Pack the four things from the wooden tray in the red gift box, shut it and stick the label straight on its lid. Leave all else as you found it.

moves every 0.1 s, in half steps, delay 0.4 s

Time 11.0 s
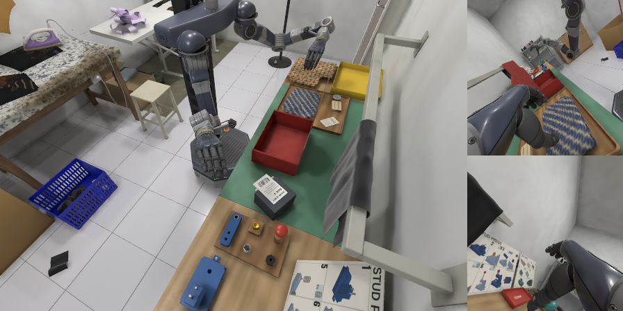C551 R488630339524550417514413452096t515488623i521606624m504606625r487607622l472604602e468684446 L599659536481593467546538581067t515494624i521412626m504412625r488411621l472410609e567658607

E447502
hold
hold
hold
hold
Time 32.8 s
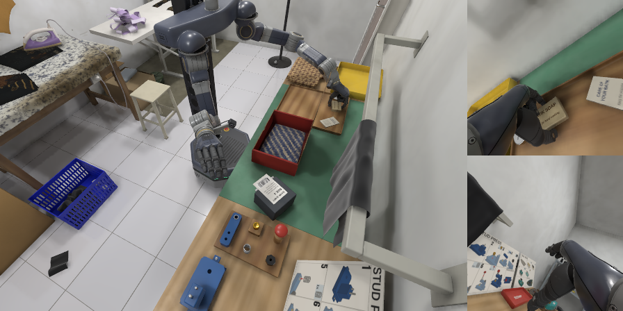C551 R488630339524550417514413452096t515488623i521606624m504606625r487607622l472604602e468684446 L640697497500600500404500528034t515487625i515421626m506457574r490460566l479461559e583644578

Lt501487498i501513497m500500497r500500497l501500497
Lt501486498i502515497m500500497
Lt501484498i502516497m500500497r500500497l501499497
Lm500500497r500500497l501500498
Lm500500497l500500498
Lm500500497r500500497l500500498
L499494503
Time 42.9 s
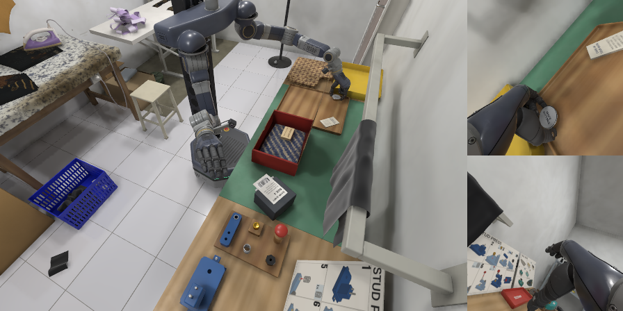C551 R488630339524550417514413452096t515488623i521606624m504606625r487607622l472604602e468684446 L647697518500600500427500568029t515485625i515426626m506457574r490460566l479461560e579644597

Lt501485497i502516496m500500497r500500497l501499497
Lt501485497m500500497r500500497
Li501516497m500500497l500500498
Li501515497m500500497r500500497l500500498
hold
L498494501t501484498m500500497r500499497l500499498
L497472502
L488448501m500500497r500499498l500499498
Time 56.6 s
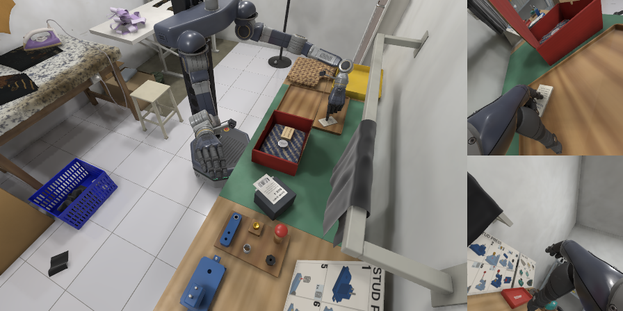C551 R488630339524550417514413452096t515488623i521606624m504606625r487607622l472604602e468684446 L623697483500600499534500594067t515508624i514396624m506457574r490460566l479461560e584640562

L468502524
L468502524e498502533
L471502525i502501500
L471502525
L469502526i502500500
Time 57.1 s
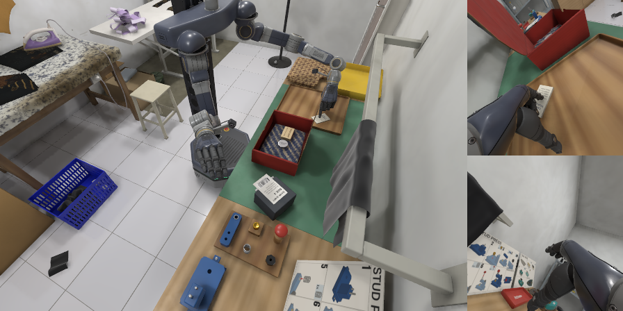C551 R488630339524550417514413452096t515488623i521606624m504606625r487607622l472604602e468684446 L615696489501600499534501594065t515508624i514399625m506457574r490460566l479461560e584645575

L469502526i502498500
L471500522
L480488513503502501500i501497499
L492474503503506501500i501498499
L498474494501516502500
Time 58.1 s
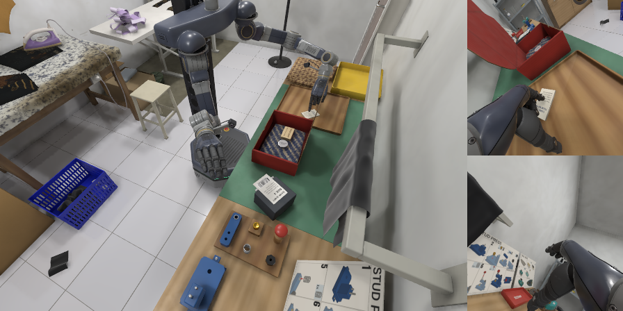C551 R488630339524550417514413452096t515488623i521606624m504606625r487607622l472604602e468684446 L604692496500600500542500591064t515508624i517402626m506457574r490460566l479461560e582646587

L496496483500534500500e505486443
L496496483500534500500e503486440
L498496482500534500500e501484437
L495496482500534500500e498482436
L495496482500534500500
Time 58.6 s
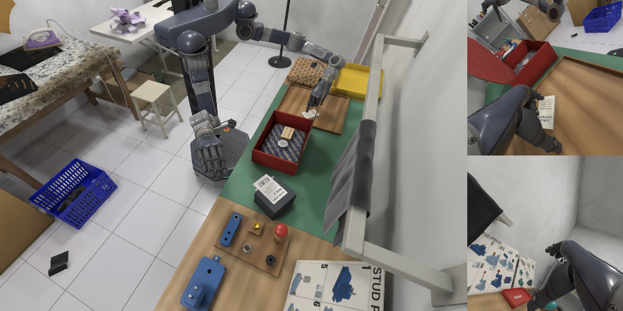C551 R488630339524550417514413452096t515488623i521606624m504606625r487607622l472604602e468684446 L603691491500600500568500573065t515508624i515400626m506457574r490460566l479461560e584642574

L496496483500532500500
L495496486500528500500
L495494489500524500500
L497496495500514500500
hold
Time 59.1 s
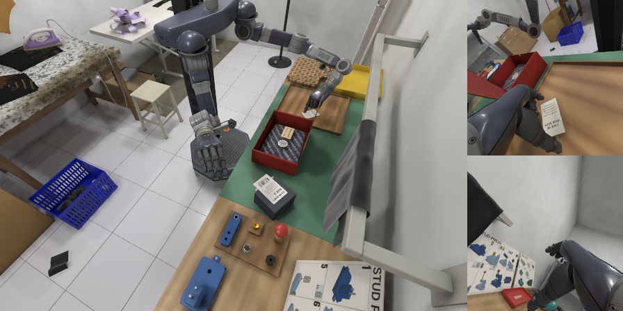C551 R488630339524550417514413452096t515488623i521606624m504606625r487607622l472604602e468684446 L603690485499600500588501547065t515508624i515400626m506457574r490460566l479461560e584637558

hold
L498514504
L496530505
L496530505
L496522505
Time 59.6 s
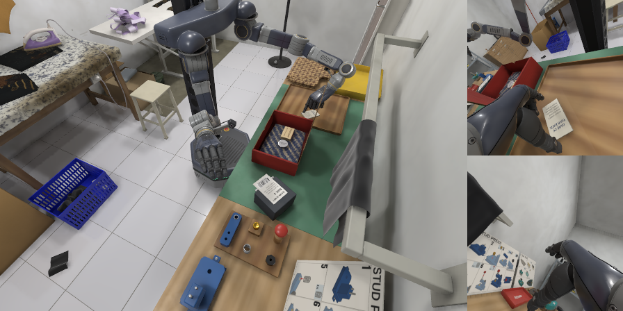C551 R488630339524550417514413452096t515488623i521606624m504606625r487607622l472604602e468684446 L602690483499600500594501534065t515508624i515400626m506457574r490460566l479461560e582635548

L497516502
L498514501
L498508501
hold
L498500504t500494501i499502500
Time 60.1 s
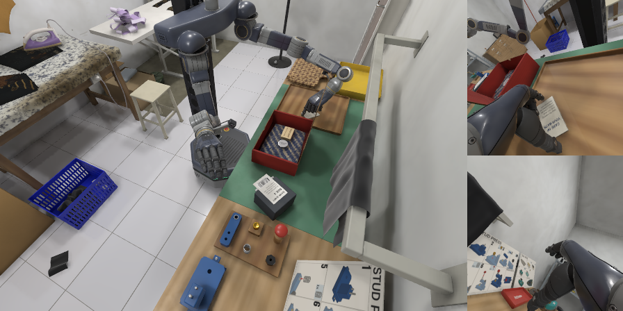C551 R488630339524550417514413452096t515488623i521606624m504606625r487607622l472604602e468684446 L602696484499600500594501535065t515508624i515400626m506457574r490460566l479461560e582638548

Lt500493501
Li500502500
Lt500495500
Lt500496500i500498499
L499502503t500499500i500494498
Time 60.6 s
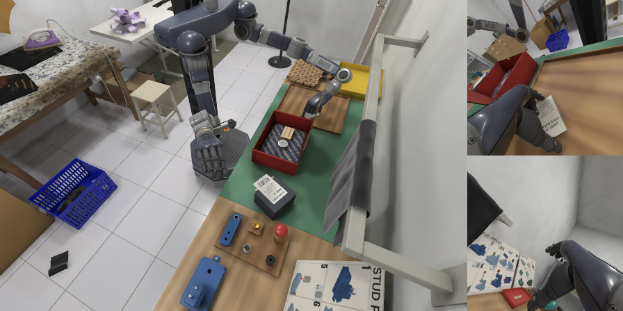C551 R488630339524550417514413452096t515488623i521606624m504606625r487607622l472604602e468684446 L602698483499600500594501535062t515506624i515402626m506457574r490460566l479461560e581639547

Lt500495501i500498500m500500499r500500499l500500499
Lt500496501i500499500m500500497r500500497l500500498
Lt500495501l501500497
Li500501500m500500497r500500497
Lm500500497r500499498l500499498
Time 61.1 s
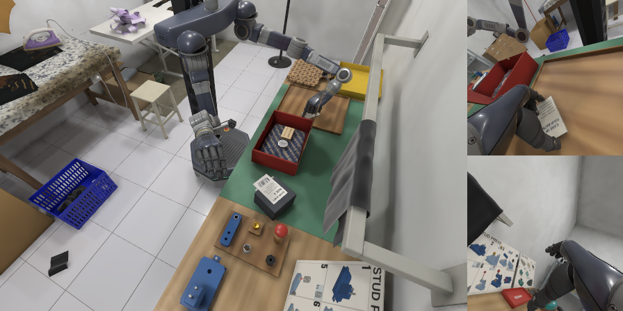C551 R488630339524550417514413452096t515488623i521606624m504606625r487607622l472604602e468684446 L602697483499600500594501535058t515503624i515404626m506457574r490460566l479461560e581639547

Lr500499498
Lt500495500l500499499
Ll500499499
L497500502i500502501
Lt500495501i500503501
L497498502t500495501
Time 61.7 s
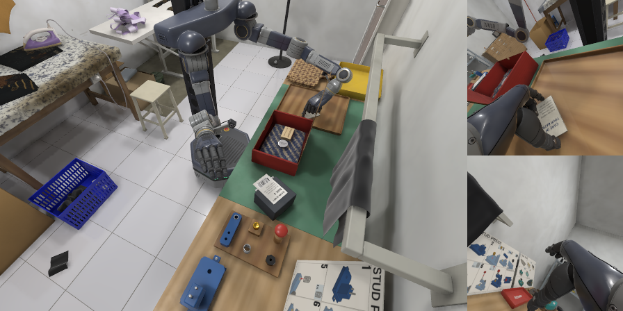C551 R488630339524550417514413452096t515488623i521606624m504606625r487607622l472604602e468684446 L602697483500600500594500535057t515502624i515403626m507457568r490459561l479460555e581638547

L497496502
L498494504r500500499
L499492503
L498486501
L497480502
L498462504
L497444507e507472514
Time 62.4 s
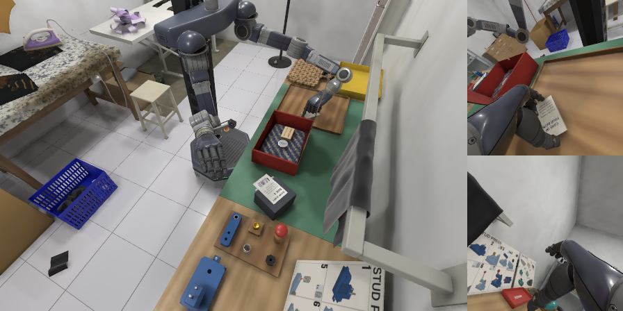C551 R488630339524550417514413452096t515488623i521606624m504606625r487607622l472604602e468684446 L602697484499600500594501535055t515500625i515403626m507457568r490459560l478459555e581638548

L488432532498500504500e518474548
L479432558497496507500
L476446564496486508500
L474464558496474508500
L477476542497466507500
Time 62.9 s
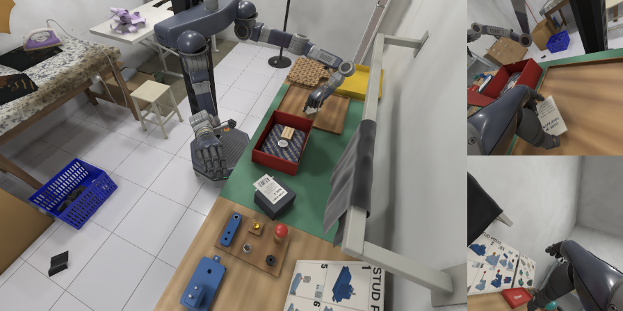C551 R488630339524550417514413452096t515488623i521606624m504606625r487607622l472604602e468684446 L601687484499600500594501535055t515500625i515403626m507457568r490459560l478459555e583635550

L485482524498462504500
L487486513499462503500
L490488509499462503500e491506552
L490488507497462502500
L489488505498462501500
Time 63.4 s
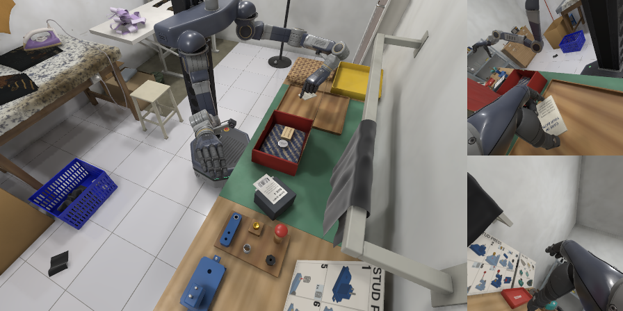C551 R488630339524550417514413452096t515488623i521606624m504606625r487607622l472604602e468684446 L595675498494600496584507553055t515500625i515403626m507457568r490459560l478459555e586637575

L487490499498464501500
L486492493498464501500
L481492486498462501500
L479492480498462501500e495496521
L477492472498462501500
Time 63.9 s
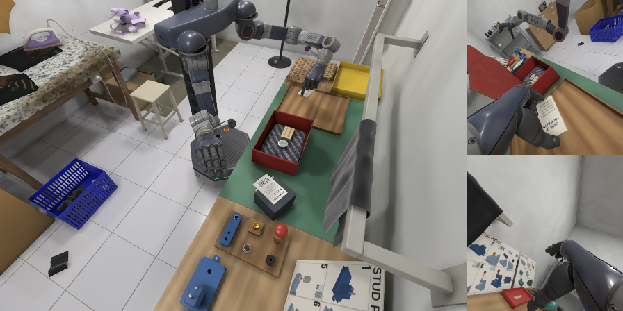C551 R488630339524550417514413452096t515488623i521606624m504606625r487607622l472604602e468684446 L593672499495600493560509580055t515500625i515403626m507457568r490459560l478459555e583640589

L474492465498462501500
L469494454498462501500
L466494443500462500500
L462496434500462500500e520466455
L457498423499462498500
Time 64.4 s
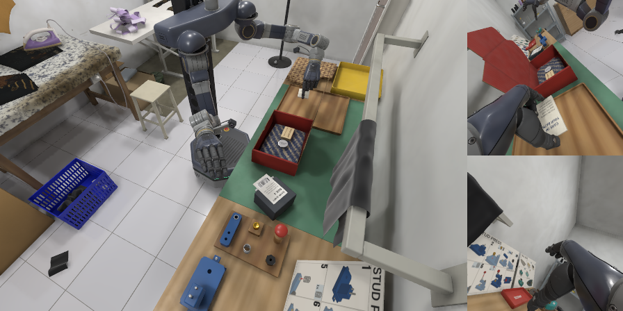C551 R488630339524550417514413452096t515488623i521606624m504606625r487607622l472604602e468684446 L587671493497599490528510596055t515500625i515403626m507457568r490459560l478459555e581640595

L455498415499462498500
L453498409498462501500
L452498407498460501500e504476381
L451498405500460500500
L452498407499462498500
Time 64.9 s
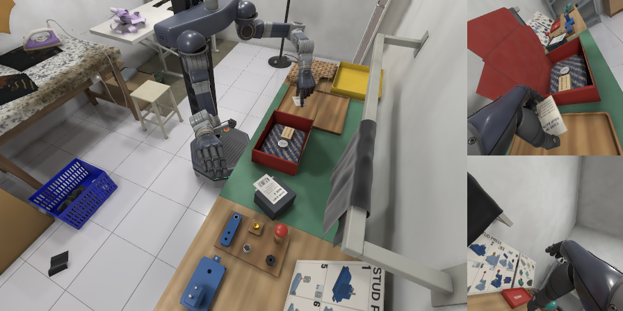C551 R488630339524550417514413452096t515488623i521606624m504606625r487607622l472604602e468684446 L578670475501599490493510599055t515500625i515403626m507457568r490459560l478459555e585633586

L452500407499462498500e465486367
L452500407500460500500
L452498407500460500500
L453498409500462500500
L454502410500462500500e411490389
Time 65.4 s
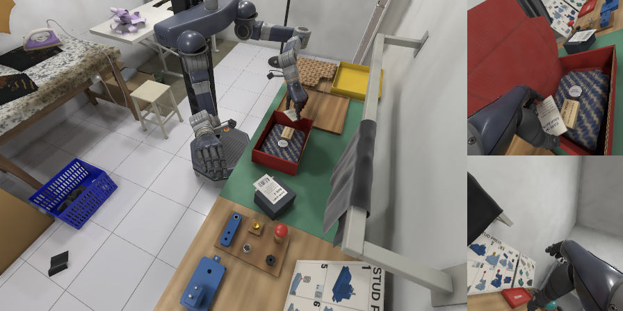C551 R488630339524550417514413452096t515488623i521606624m504606625r487607622l472604602e468684446 L565670449504599490458510590055t515500625i515403626m507457568r490459560l478459555e585628554

L458514417500460500500e399492397
L465530430501462502500e394504410
L476554446504464507500e396522432
L487574463507464510500e397528447
L495582482507472510500e414528462
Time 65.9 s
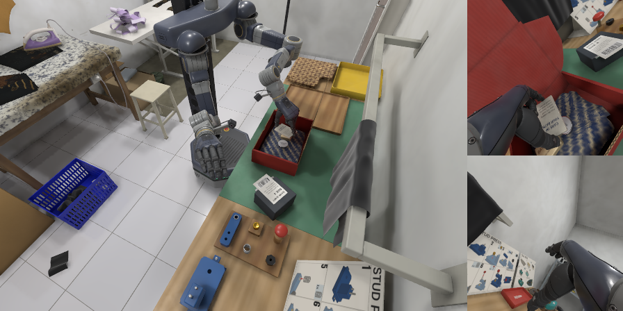C551 R488630338524550417514413452096t515488623i521606624m504606625r487607622l472604602e468683446 L552670423507600493429510570055t515500625i515403626m507457568r490459560l478459555e567625520

L500572493504480507500
L503552501501490504500
L501538504
L502518506
hold
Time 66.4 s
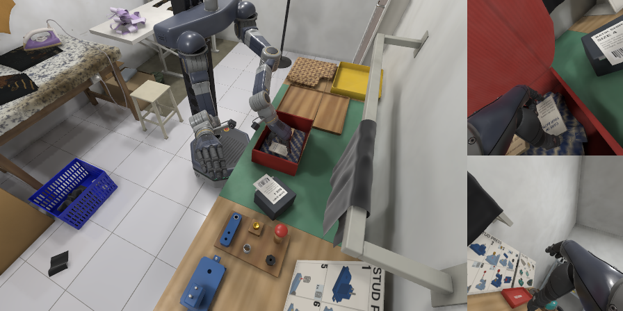C551 R488630338524550417514413452096t515488623i521606624m504606625r487607622l472604602e468684446 L547687411501600500411501545055t515500625i515403626m507457568r490459560l478459555e540629502

L499500503
hold
hold
Rt500502501i500498501m500497500r500497500l500498501 Lt500498500
Rt500505502i500497501m500498500 Lt500499500i500501500
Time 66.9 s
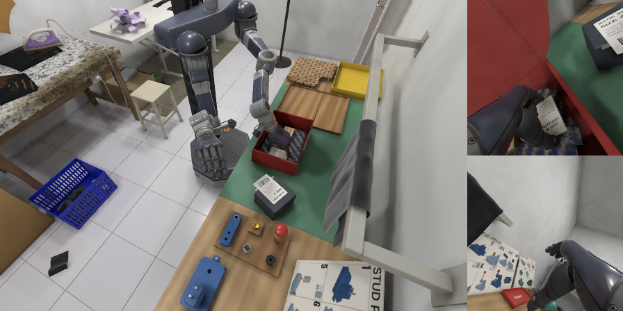C551 R488630339524550417514413452096t515488623i521606624m504606625r487607622l472604602e468684446 L547694411500600500410500543055t515500625i515403626m507457568r490459560l478459555e535633501

Rt500502501i500498501m500498500r500498500 Lt500501500i500499500
Lt500502500i500497499
Lt500503500i500496499
Lt500504500
Lt500509499i500493498m500500503r500500502l500500502
Li501493498m500500504r500500503l500502503
Lm500500504r500499503
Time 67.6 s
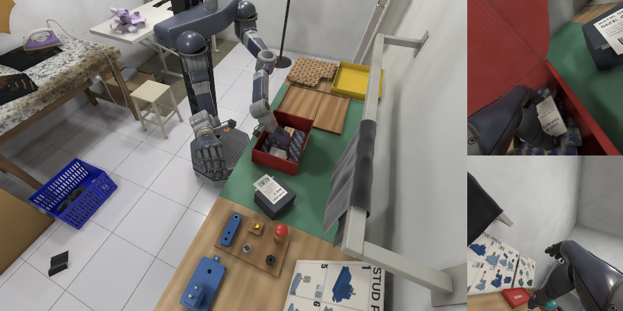C551 R488630339524550417514413452096t515491624i521603625m504604625r488604622l472602603e468684446 L547694411500600500410500543057t515502625i515403626m507457568r490459560l478459555e535633501

Lt501502499m500500503r500500502l501501503
Lr500500502
hold
Lt500501500r500501502
hold
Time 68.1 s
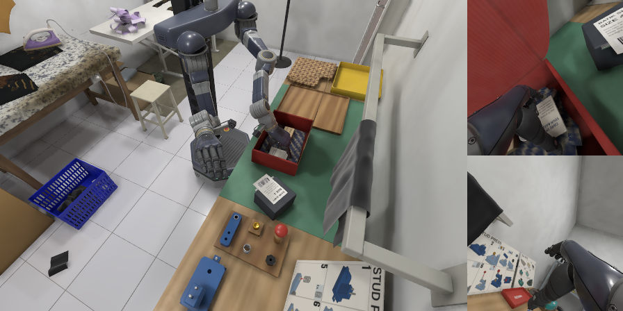C551 R488630339524550417514413452096t515491624i521602625m504604625r488604622l472602603e468684446 L547694411500600500410500543070t514511623i515395624m507457572r490459563l478461557e535633501

hold
hold
Rt500502501i500499500m500497500r500497500l500499501 L499494506
Rt500506501i500499500m500499500l500498501 L499474506
Rt500505501m500497500l501500500 L501450504499500498500
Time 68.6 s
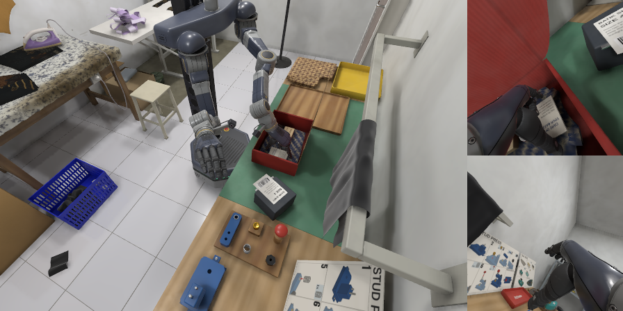C551 R488630339524550417514413452096t515491624i521602625m504604625r488604622l472602603e468684446 L547694411500600500410500543072t515513623i515394624m506457574r491460566l479461559e535633501

Ri500501499m500496500r500497500l500498501 L501428512497506492500
Rt500502500m500495500r500495500l500496502 L502414521494514487500
Rm500495500r500495500l500498501 L507412532489522483500
Rt500504499i500500498m500495500r500495500l500497502 L509420542488526482500e585468547
Rt500501499i500497498m500495500r500496500l500499500e500498500 L514434553489526483500e586470556
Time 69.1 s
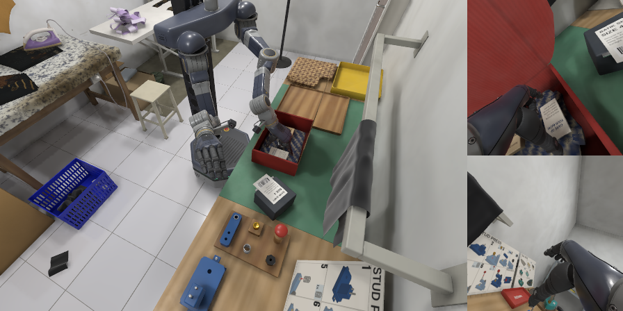C551 R488630339524550417514413452089t515495625i521597627m504601625r488601622l472601604e468684446 L547687411501600499410501544072t515512623i515394624m506457574r491460566l479461559e537631501

Rt500503499i500506498m500495500r500495500l500496502 L519448564488528486500e589476568
Rt500504500i500510499m500495500r500496500l500495502 L526462574488530489500
Rt500505500m500495500r500495500l500495502 L531466578489532491500
Rt500506500m500496500r500496500 L530470581489532491500e577496603
Rm500495500r500495500l500494501 L532472582489530491500e567494609
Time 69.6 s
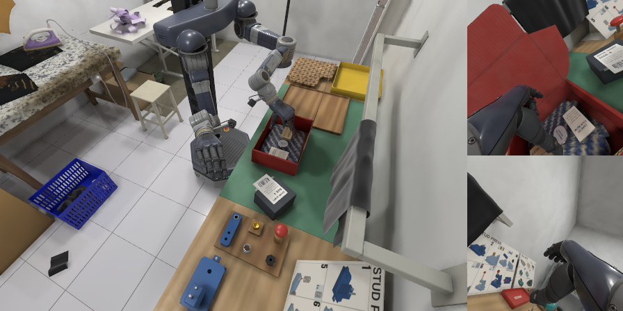C551 R488630339524550417514413452079t515499625i521593626m504593625r488593622l472596607e468683447 L550666421515598487423520561072t515512623i515394624m506457574r491460566l479461559e558622512

Rt500505500m500496500r500496500 L530474581489530491500e557496616
Ri500496501m500499500r500502500l500502499 L530476576490530492500e543500618
Rt500513500i500490502m500498500r500503500l500504499 L524480564491524494500e529500604
Rt500504500i500492500m500496500r500496500l500497500 L516484549494518494500e515500576
Rt500502500i500490499r500495500 L508490526498510497500e509498545
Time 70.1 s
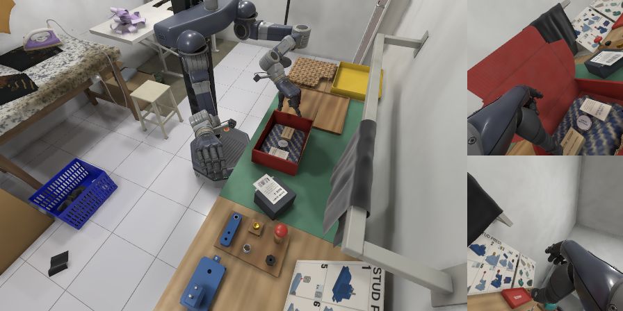C551 R488630339524550417514413452074t515506624i521604625m504586625r488586622l473587610e468683446 L559657442519594471446535577072t515512623i515394624m506457574r491460566l479461559e580620539

Ri500492499r500495500
Ri500489500 L501500502500500500500
Rt500507500i500498501m500498500
Rt501518497i500495500m500495499
Rt499500500i500500499m499500500
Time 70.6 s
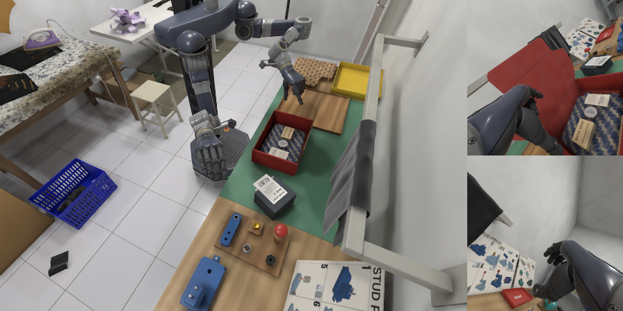C551 R488630339524550417514413452058t515513624i521591625m504581625r488583622l472584609e468684446 L564653454518591462462542582072t515512623i515394624m506457574r491460566l479461559e587620562

R499496506t500493500i500496499m500502500
R499496506 L501498502
hold
Rt500498500
hold
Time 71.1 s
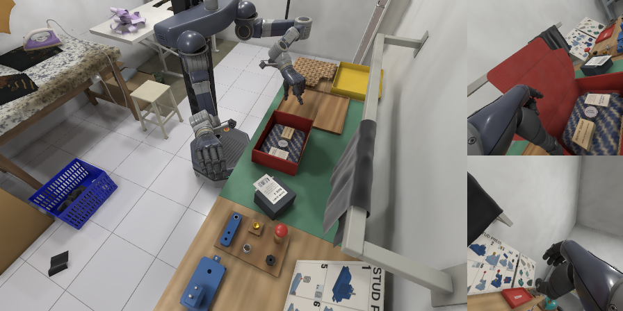C551 R488630339524550417514413452045t515521624i521583625m504579625r488582622l472584609e468684446 L564653454518591462462542582072t515512623i515394624m506457574r491460566l479461559e587620563

hold
Lm500500501
Li501500500m499499510r499501504l500500501
Li503500500m498490530r499499523l501503511
Li505500500m498462546r497477548l499493536
Lm498447539r498447551l495462547
Lm500453519r498437530l491435530
Lm500471504r500460508l494449509
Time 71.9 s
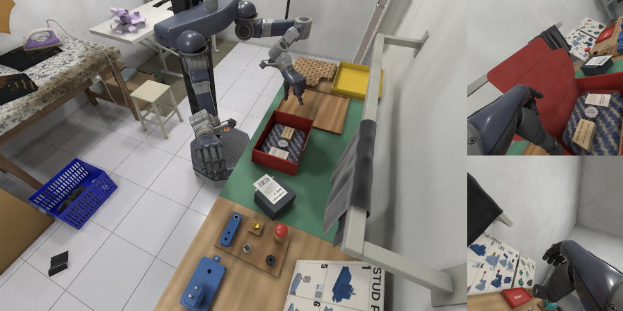C551 R488630339524550417514413452053t515513624i521581625m504581625r488582622l472584609e468684446 L564653454518591462462542582072t515512623i516394624m506457577r490460567l479461560e587620563

Lm500486500r500483498l499474495
Lr500492498l500490495
Ll500493496 B499498501
B496491503
Lr500499500 B492480507
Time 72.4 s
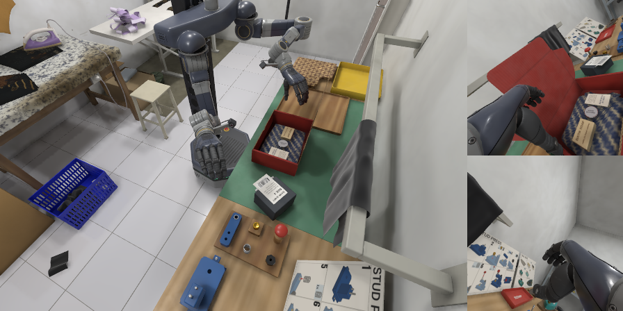C551 R488630339524550417514413452053t515513624i521581625m504581625r488582622l472584609e468684446 L564653454518591462462542582096t515512623i521394624m504400626r487401623l472406607e587620563

B488468510
R491502497 B484458513
B481451516
B479445518
B478442519
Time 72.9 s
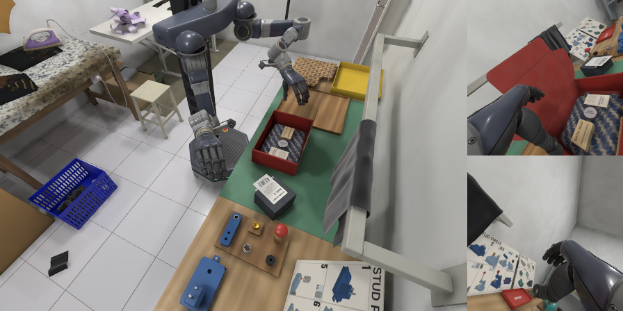C551 R488629338524550417515413453053t515513624i521581625m504581625r488582622l472584609e466684444 L562653453518591462461542582096t515512623i521394624m504394626r487393621l473398604e583620561

B477440520
B477441519
B479445518
B481451516
L503500505 B484457514
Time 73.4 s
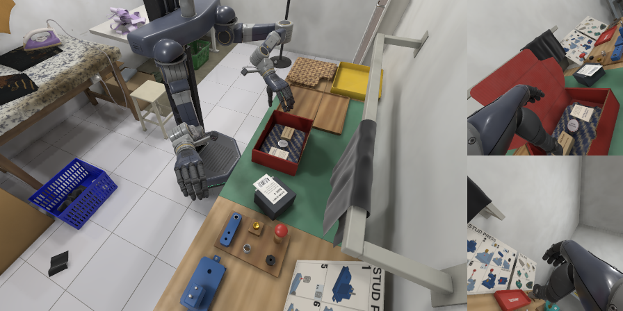C551 R475630321530550419518413453053t515513624i521581625m504581625r488582622l472584609e448684426 L543653441521591463456542579096t515512623i521394624m504394626r487393622l473398604e558620551

B487466511
B491477508
B495489504
hold
hold
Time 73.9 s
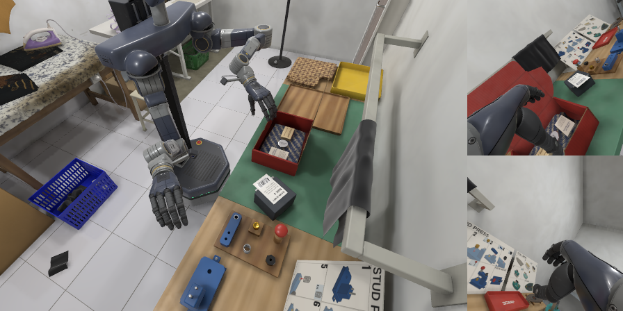C551 R465630304535550421521413454053t515513624i521581625m504581625r488582622l472584609e430684407 L524653428523591465451542576096t515512623i521394624m504394626r487393622l473398604e532620539

hold
hold
hold
hold
hold
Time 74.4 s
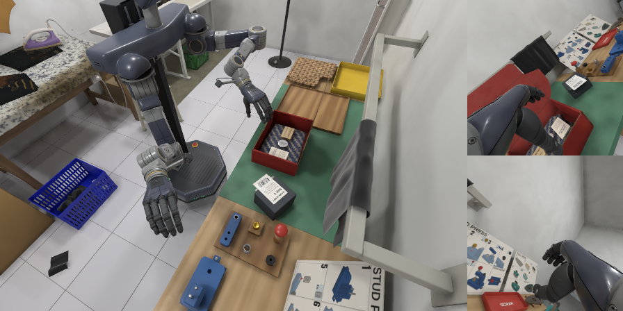C551 R463630301536550421522413455054t515513624i521581625m504581625r488582622l472584609e427684403 L521653426524591465450542575096t515512623i521394624m504394626r487393622l473398604e526620537

hold
Le500522500
Le498556496
Le494578492
Le490580487
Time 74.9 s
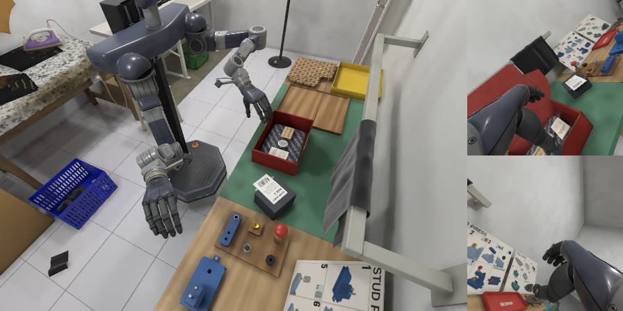C551 R463630300536550421521413455054t515513624i521581625m504581625r488582622l472584609e427684403 L520653425524591465450542576096t515512623i521394624m504394626r487393622l473398604e526620536

Le484580485
Le481578483
L498498501e477574480
Le472572478
Le473562480
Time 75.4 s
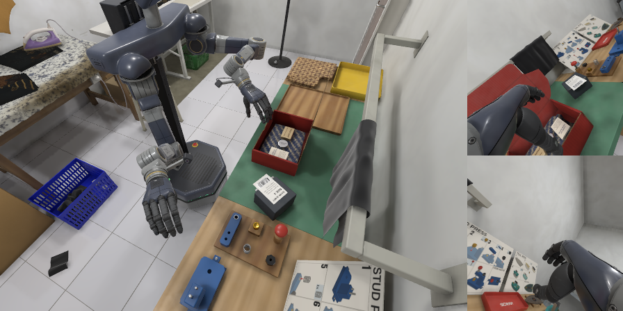C551 R463630300536550421521413455054t515513624i521581625m504581625r488582622l472584609e427684403 L520653425524591465450542576096t515512623i521394624m504394626r487393622l473398604e525634535

hold
hold
hold
hold
R515492522501496502500i500499500r500499500l500499500 L512496521494494505500t500499501i500503502m500501500r500502500l499498499
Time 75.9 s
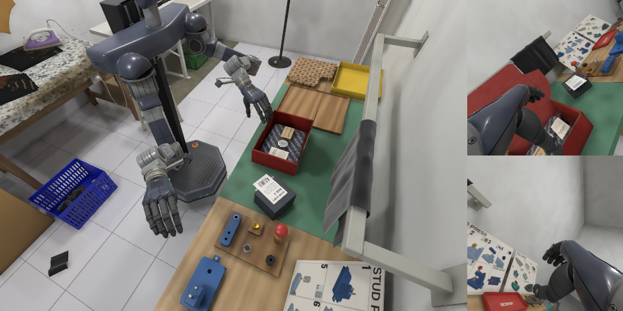C551 R463630300536550421521413455054t515513624i521581625m504581625r488582622l472584609e427684403 L520653425523591465450542576096t515512623i521394624m504394626r487393622l473398604e519653530

R534486544504492503500t500501500i501500500r500498500l500498500 L529492537488490512500t500497501m500504500r500504500l499500500
R550480565504490505500t500505500i500498500m500499500 L544490555484486517500t500496501i500505502m500501500
R560476576505488506500t500502500i500498500m500498500r500498500l500498500 L550488565481482520500i500503501m500502500r500503500l500502501
R564476580508486507500t500505500i500497500m500499500l500499500 L552486568480480523500t500497501i500503501r500503500
R564474580508486507500t499500500m500498500r500498500l500499500 L553486566480480523500t500496501i500503500m500502500r500504500l500501501
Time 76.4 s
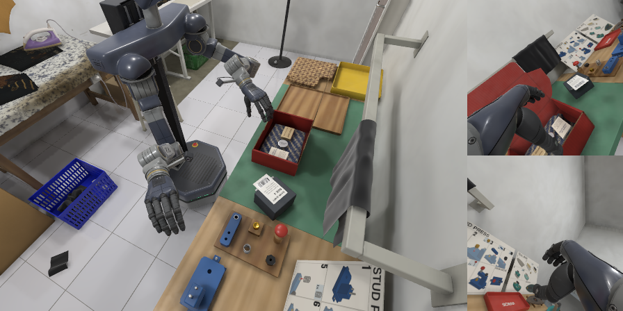C551 R465629303537551422523414454053t515513624i521581625m504581625r488582622l472583609e427684403 L522653428522590463446543573096t515512623i521396624m504394626r487394622l472398603e518655531

R564476580507486506500t500503500m500499500l500499500 L553488566479480521500t500496500m500504499e470526549
R567476581507486506500t500499500i500498500m500497500r500498500l500498500 L554488567479480521500t500496500i500502499m500504500r500505500l500502501
R567474581508486507500t500503500m500499500 L554486567480480523500t500497499i501502499m500505500
R566474579506486508500t500500501i500498500m500498500r500498500l500498500 L553488566480482523500t500499500i501500500m500501500r500504500l500503501
R564476578507486506500t500504500 L553488566479482521500t500496500i500502500m500503500r500503500
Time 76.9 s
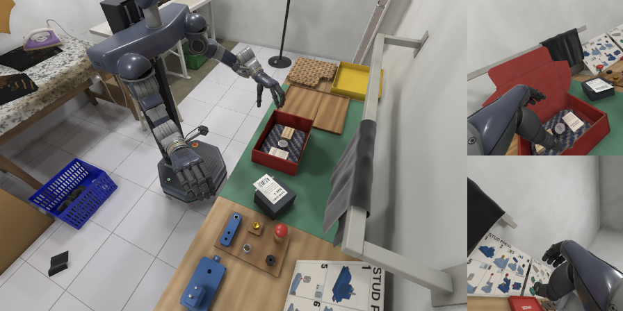C551 R482624324543558430534418453047t515517624i521578625m504579625r488579622l472581609e434683406 L536649444512586450427542554091t515506625i520402626m504397626r488400622l472402606e511665545

R564476580507486506500t500501500i500498500m500498500r500498500l500498500 L552488568479480521500t500495500i500505500m500505500r500504500l500502501e478512528
R564476580508486507500t500504499m500499500 L551488566480480523500i500504500l500502501
R566476579508486507500t500499500i500498500m500498500r500498500l500498500 L551488566480480523500t500496500i500504500m500505500r500505500l500504502
R566476579507486506500t500504499m500499500 L553490566480480523500t499497500i500504500m500505500l500502501
R566476579505486506500t500499500i500498500m500498500r500498500 L553490566479480521500t499495500i500505500m500505500r500505500l500505501
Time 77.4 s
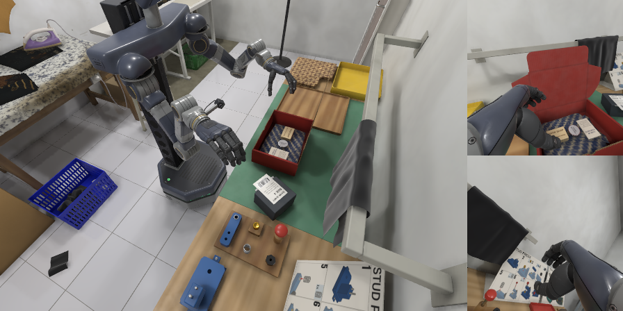C551 R501618346548565440544424453042t515519625i521576625m504576625r488577622l472578609e444677407 L551646462505576435411533531082t515501625i521405626m504403625r488406621l472405607e503671555

R565476578506486508500t500503500i500499500m499500500l500499500 L553488561481482520500i500505500m500505500e498494514
R564476578508486507500t500499500i500498500m500498500r500498500l500498500 L555488556481482520500t500498500i500501500m500501500r500504500l500505501e506488513
R564476580507486506500t500503500m500499500 L561488544483486519500t500496500i500502500m500501500r500503500l500503500e513484505
R565476578507486506500t500500501m500497500l500498500 L563490530484492518500t500496500i500505500m500505500r500505500l500505500e522478499
R565478578507486506500t500504500i500499500m500499500 L566492509489498514500t500496500i500505500e531470492
